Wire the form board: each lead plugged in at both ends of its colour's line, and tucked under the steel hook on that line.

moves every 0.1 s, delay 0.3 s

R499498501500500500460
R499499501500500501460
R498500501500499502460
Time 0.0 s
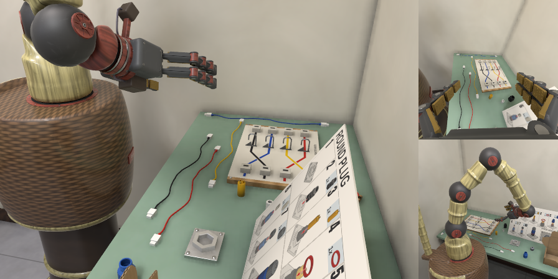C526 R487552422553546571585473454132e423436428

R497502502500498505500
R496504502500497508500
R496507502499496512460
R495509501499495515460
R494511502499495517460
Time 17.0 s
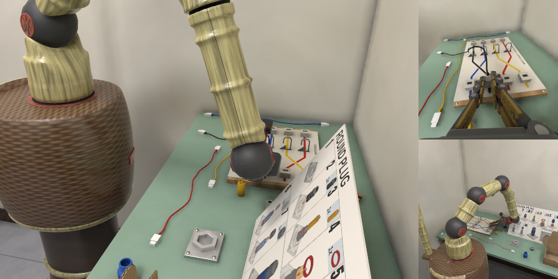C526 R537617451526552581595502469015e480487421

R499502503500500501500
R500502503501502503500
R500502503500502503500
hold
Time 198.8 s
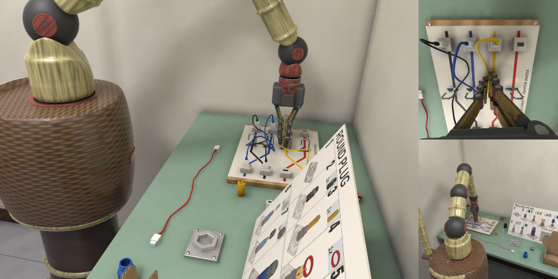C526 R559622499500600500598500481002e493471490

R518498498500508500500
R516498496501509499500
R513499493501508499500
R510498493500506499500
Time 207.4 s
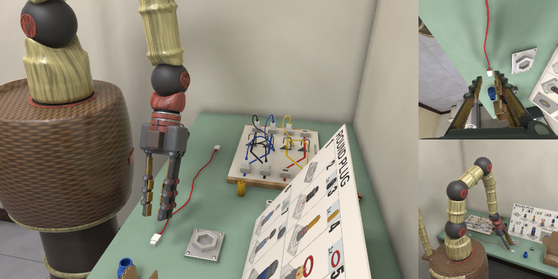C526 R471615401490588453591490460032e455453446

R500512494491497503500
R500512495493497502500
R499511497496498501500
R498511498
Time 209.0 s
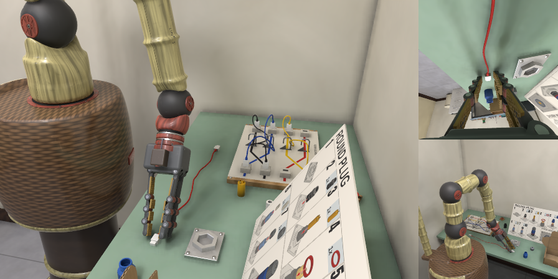C526 R472624397488578439594489467031e452471452

hold
R496500501
hold
hold
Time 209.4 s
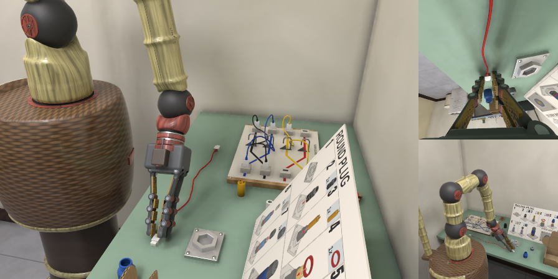C526 R472624397488578439594488467016e452471452

R498498501
R499495502501500501500
R500490503503500500500
R501485505505500499500
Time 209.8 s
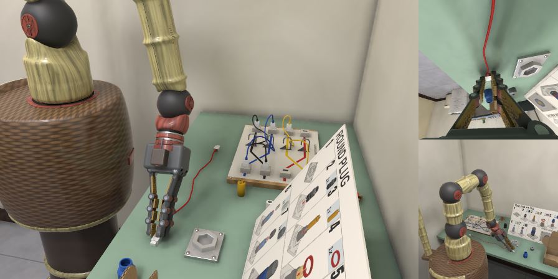C526 R472624397488578439594488467015e452471452

R503481509507501497500
R506477513510501497500
R510474518514500496500
R514472522516500496500
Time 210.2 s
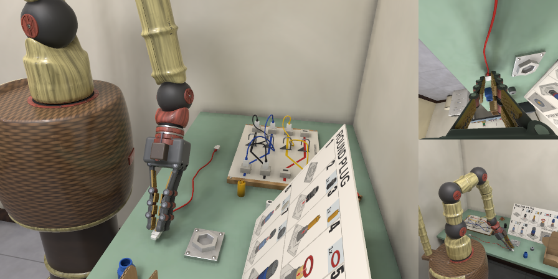C526 R472620398489581443594490467015e450467452

R518471526518500495500
R521472529518500495500e492468501
R524474530518500495500
R524475531518500495500
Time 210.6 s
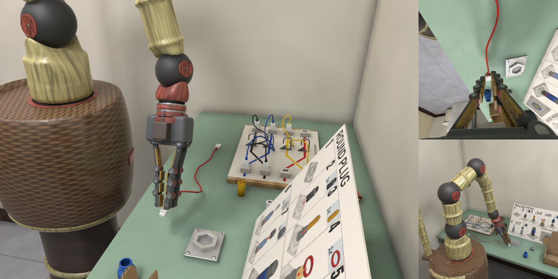C526 R476610406493591459593491465015e445453453

R525478530518499495500e505479495
R526480529518499495500
R528481530518499495500
R531484530519500494500
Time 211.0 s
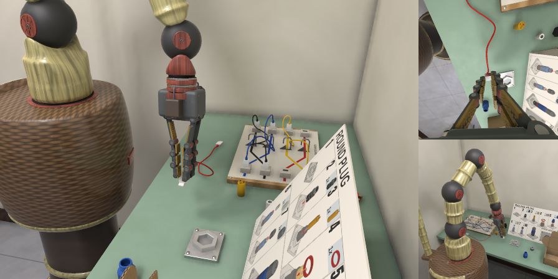C526 R487599420501599485593494463015e443438453

R537486529519499494500
R541489527520499493500
R543492525520499493500
R543495523520499493500
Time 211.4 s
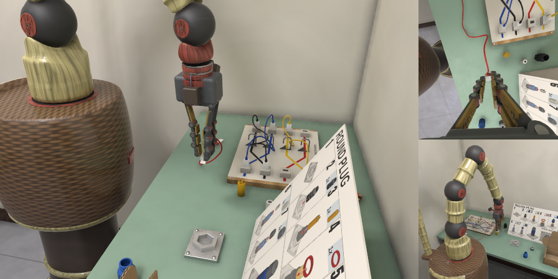C526 R500592432508599509593496463015e444436452

R544497521519499493500
R544500519519499493500
R543503516520500493500
R542506513520500493500
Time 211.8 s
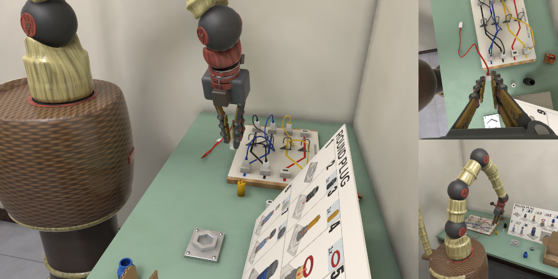C526 R518590441515592535593499464015e452443447

R539509510519499493500
R536513507517499493500
R531517505516500493500
R525520503513500494500
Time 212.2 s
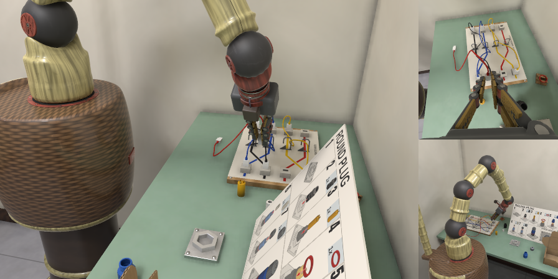C526 R533592446521581555594500465015e462452441

R518521502510500496500
R513521501507500497500
R508518502505500498500
R504515501
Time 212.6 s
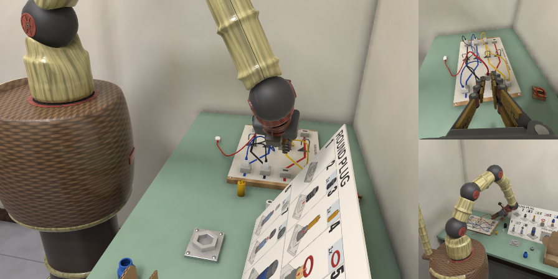C526 R546600447525566571594500466015e473468432

R501511501
R500507501
R499503501
hold
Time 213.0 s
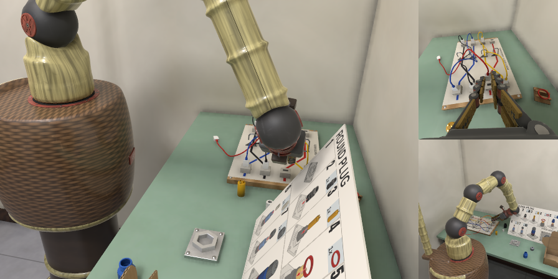C526 R549608447526561575594500467015e479480427

hold
hold
hold
hold
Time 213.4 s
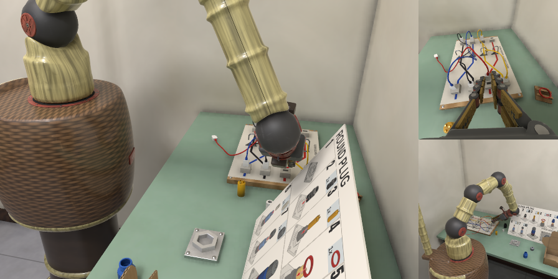C526 R549609447526561574594500466015e479481427

hold
hold
hold
hold
